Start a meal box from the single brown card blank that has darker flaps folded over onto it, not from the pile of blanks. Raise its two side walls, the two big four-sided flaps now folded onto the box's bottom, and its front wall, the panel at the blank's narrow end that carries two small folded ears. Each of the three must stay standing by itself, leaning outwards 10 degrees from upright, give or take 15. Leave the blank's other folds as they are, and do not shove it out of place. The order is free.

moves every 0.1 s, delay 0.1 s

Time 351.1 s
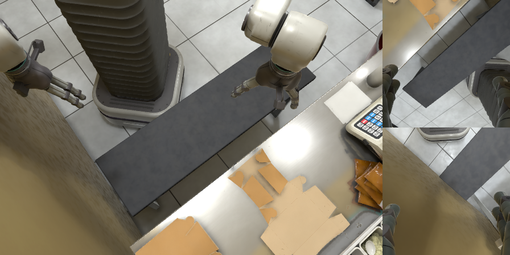C572 R412668323500600500599500486126t500425646i512574647m488574647e346631387 L548666320500600500401500514126t500575645i512426647m488426647e571606414

R499499501 L499498502
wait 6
L499498501
hold
Lt500499500i500501500m500501500
L500499500499499500500t500494500i500506500m500506500
L499501496499497501500t500488500i500512500m500512500
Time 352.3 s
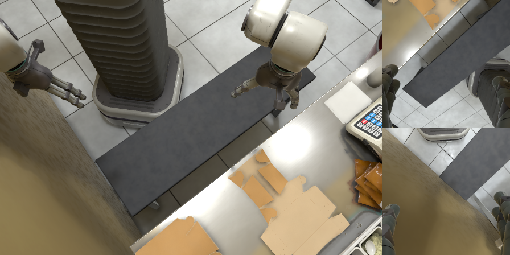C572 R412668323500600500599500486126t500425646i512574647m488574647e346631387 L548666320500600500401500514126t500574646i512427647m488427647e571606414

L499503493499495501500t500489500i500511500m500511500
L499503489499493502500t500491500i500511500m500511500
L500505486499490502500t500493500i500511500m500511500
L499507484498489502500t500495500i500511500m500511500
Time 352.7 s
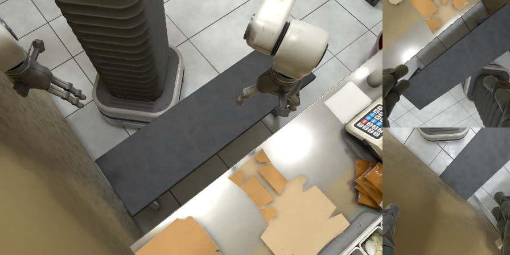C572 R412668323500600500599500486126t500425646i512574647m488574647e346631387 L548668316498600499400498506102t500561646i512441647m488441647e569609412

L499508481498488503500t500494500i500511500m500511500
R499498502 L500509479497487504500t500493500i500511497m500511497
L500509478497486503500t500492499i500511492m500511492
L499510478497484503500t500492500i500512487m500512487
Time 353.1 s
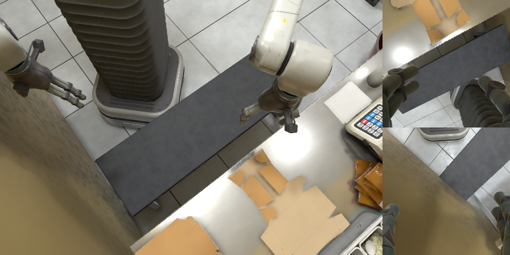C572 R412668323500600500599500486126t500425646i512574647m488574647e346631387 L548672307493600495401493487080t500553646i512456645m488456645e564616406

L499510476497484504500t500492497i500511487m500511487
L499511476497485504500t500491493i500504493m500504493
L499511475497484503500t500491490i500502496m500502496
L499510476497484503500t500490487
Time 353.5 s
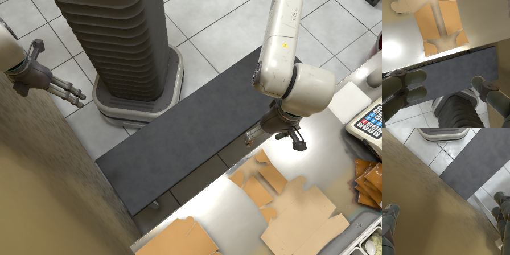C572 R412668323500600500599500486126t500425646i512574647m488574647e346631387 L548678296489599490408486464057t500541641i512468632m488468632e557622399

L500509478497485503500t500490495i500502499m500502499
L500509479497486503500t500490500i500509497m500509497
L499509479498486503500t500502501i500501500m500501500
L499508481498487503500t500501496i500499500m500499500
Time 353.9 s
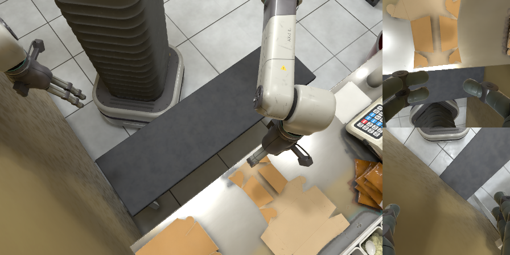C572 R412668323500600500599500486126t500425646i512574647m488574647e346631387 L548683285487598484419480445040t500529634i512473629m488473629e550626392

L499507483498489503500t500503496i500496501m500496501
L500506486498490502500t500500497
L499504489498492501500
L499502492498494501500
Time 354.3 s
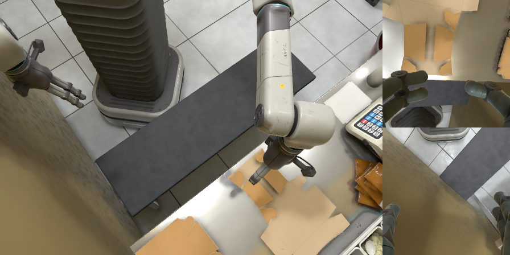C572 R412668323500600500599500486126t500425646i512574647m488574647e346631387 L548687278486597480430476433045t500532630i512470630m488470630e544627386

L499501496
L499499499
hold
hold
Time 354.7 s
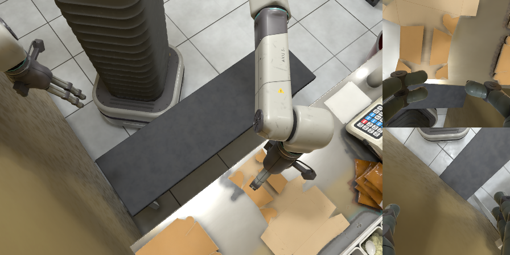C572 R412668323500600500599500486126t500425646i512574647m488574647e346631387 L548688275486597478432475431046t500532630i512470630m488470630e542627384

hold
L499498502500499500500
hold
R501501501499500499500
R506505500498500497500
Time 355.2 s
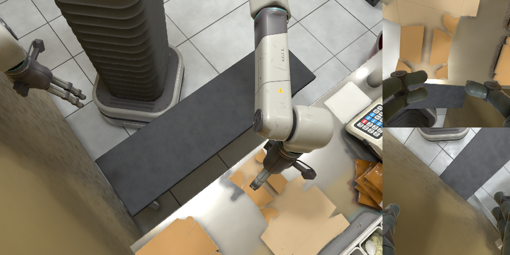C572 R412668323500600500599500486126t500425646i512574647m488574647e346631387 L548688276486597478433475430046t500532630i512470630m488470630e542628384

R512511499497499494500
R519516499495499491500
R526520499493499488500
R532522499492500485500e504515514
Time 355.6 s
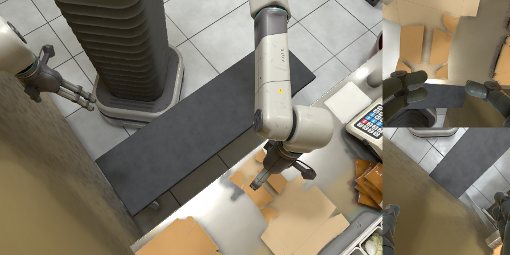C572 R420674322510599495599489487126t500425646i512574647m488574647e347634389 L548688276486597478433475430046t500532630i512470630m488470630e542628384

R535522499490500483500e504516516
R538522500489501482500e505519519
R541520502489502480500e507520522
R541517503488503479500e507521525
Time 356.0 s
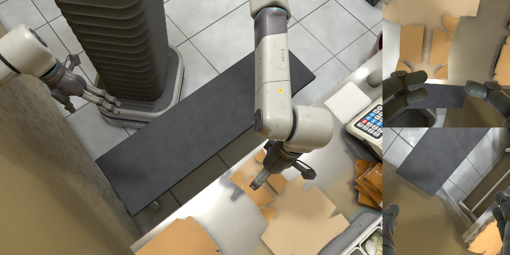C572 R436684321534592481593464489126t500425646i512574647m488574647e349641396 L548688276486597478433475430046t500532630i512470630m488470630e542628384

R539512504487504479500e507520527
R537508506487505479500e507519528
R533503506488506479500e507517527
R528499506488506480500e507515527
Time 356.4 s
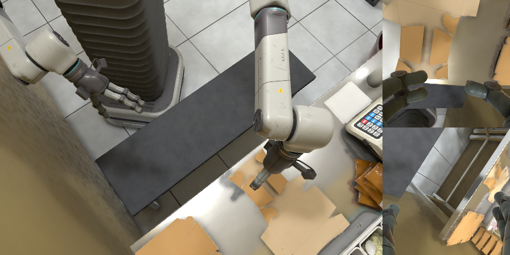C572 R454689322557573463577436493126t500425646i512574647m488574647e352650408 L548688276486597478433475430046t500532630i512470630m488470630e542628384

R522497507489507482500e507514526 L499498501
R516495507490507484500e506511524
R512495507492507486500e505509520
R508494506494506489500
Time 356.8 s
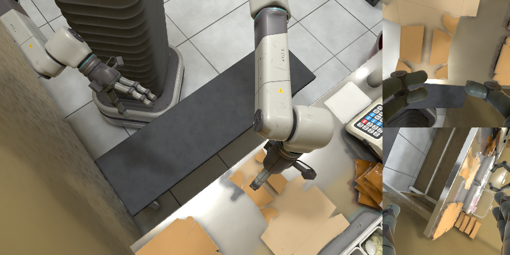C572 R463688324569551448558418497126t500425646i512574647m488574647e354655419 L548688276486597478433475430046t500532630i512470630m488470630e542628384

R505495506495505492500
R503496504496503494500
R501497503
R499498501499501499500
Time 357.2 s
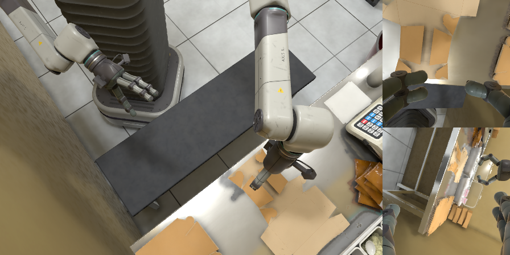C572 R466686325570539441548412499126t500425646i512574647m488574647e356658425 L548687276486597478433475430046t500532630i512470630m488470630e542628384

hold
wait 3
R499498502
R499497503
hold
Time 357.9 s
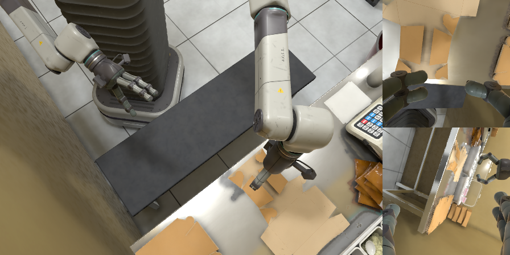C572 R466686325570539440548412499126t500425646i512574647m488574647e356658425 L548688276486597478433475430046t500532630i512470630m488470630e542628384

hold
hold
R499500501
R499503501e500504497 L499497501e503501499
R499507501e500509498 Le505505500
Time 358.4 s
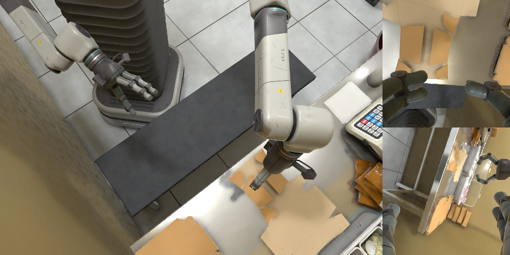C572 R466686326570539440548412499126t500425646i512574647m488574647e356658426 L548688276486597478433475430046t500532630i512470630m488470630e542628384

R499512501e501514499 Le504511500
R499513501e501517499 Le504513499
R499516501e501520499 Le505515499
R499517501e501521499 L500496501e505516499
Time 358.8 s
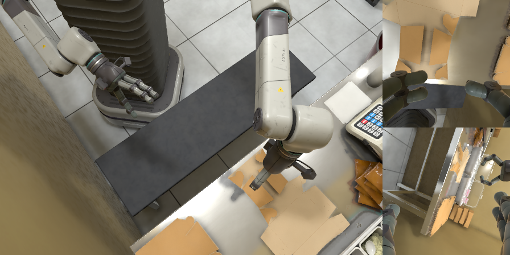C572 R466691326570539440548412499126t500425646i512574647m488574647e356663425 L548688276486597478433475430046t500532630i512470630m488470630e544631384

R499517501e501522499 Le505517498
R499517501e501522499 Le505516498
R499515501e502520499 Le504514498
R500514501e502517499 L499498501e503513498
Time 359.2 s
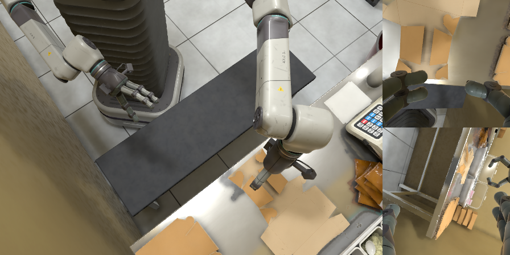C572 R465700326570539440548412499126t500425646i512574647m488574647e356673426 L548687276486597478433474430046t500532630i512470630m488470630e547639384

R500510501e502514499 Le502510498
R499507501e501510499
R499503501e501506499 L499498502
hold
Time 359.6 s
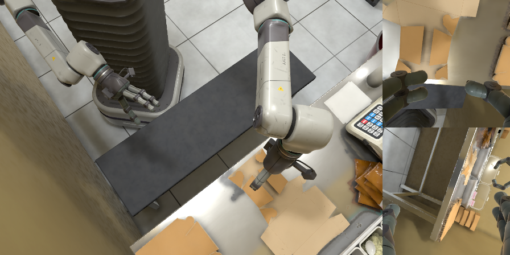C572 R465705326570539440548412499126t500425646i512574647m488574647e356680426 L548687275486597478433475430046t500532630i512470630m488470630e548643384

hold
hold
hold
hold
L500503499499499500500
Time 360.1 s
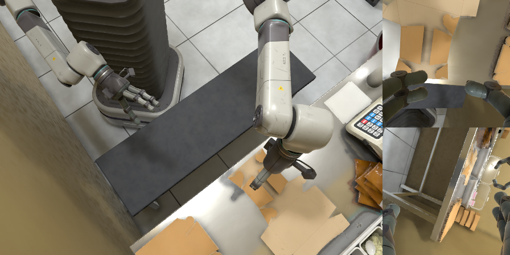C572 R465706326570539440548412499126t500425646i512574647m488574647e356680426 L548687276486597478433474430046t500532630i512470630m488470630e549644384

L501507498499497501500
L503513497499495502500
L504518495499494502500
L503522494499494501500
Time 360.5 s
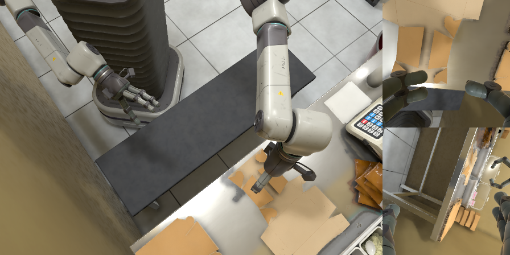C572 R465706326570539440548412499126t500425646i512574647m488574647e356680426 L549692274485596476437472427046t500532630i512470630m488470630e548645384

L503523494499494501500
L502521495499495501500
L501516497499496501500
L501508499
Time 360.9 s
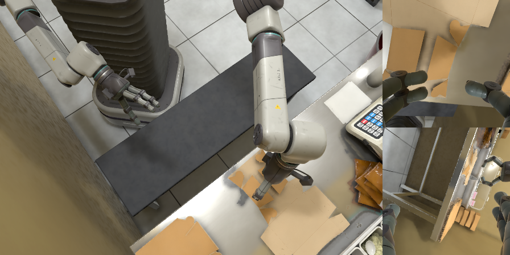C572 R465706326570539440548412499126t500425646i512574647m488574647e356680426 L550702271485595474444470423046t500532630i512469630m488469630e544647382

L500501501499499500500
hold
hold
hold
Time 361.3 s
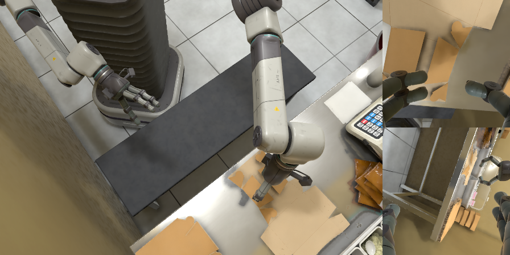C572 R465706326570539440548412499126t500425646i512574647m488574647e356680426 L551704271485595473445470422046t500532630i512469630m488469630e543648382

hold
L499497502
L498496502
hold
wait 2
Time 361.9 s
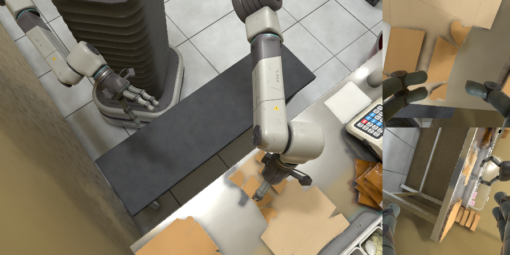C572 R465706326570539440548412499126t500425646i512574647m488574647e356680426 L550703271485595473445470422046t500532630i512469630m488469630e543648382

L499508501
L500519501
L499524501
L499522500
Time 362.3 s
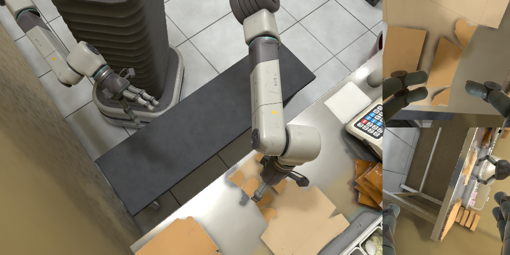C572 R465706326570539440548412499126t500425646i512574647m488574647e356680426 L551709271485595473445470422046t500532630i512469630m488469630e542649382

L499517501
L499511501
L499505501
L498501500
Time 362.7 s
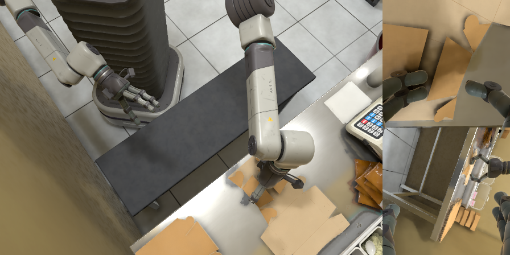C572 R465706326570539440548412499126t500425646i512574647m488574647e356680426 L550717271485595473445470422046t500532630i512469630m488469630e539650380

L496500498
L494499497
L493496497
L494493497
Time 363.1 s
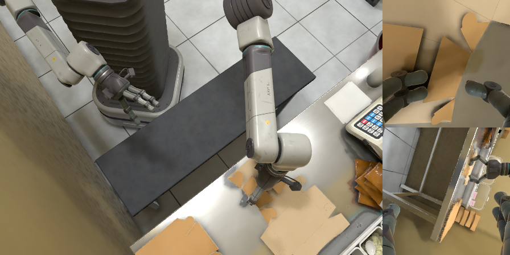C572 R465706326570539440548412499126t500425646i512574647m488574647e356680426 L549717269485595473445470422046t500532630i512469630m488469630e538650379

L495492498
L496492499
L497492499
L497491499
